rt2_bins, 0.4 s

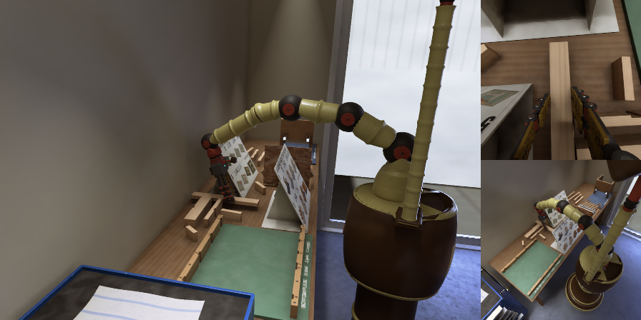R 733 48 852, -36 -10 -93, -23 97 -1, 43. Base. Camera 5 1373 1506, 44 -85 -30, -89 -46 2

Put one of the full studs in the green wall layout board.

0 118 144 184 132 98 129 192 128 128 128
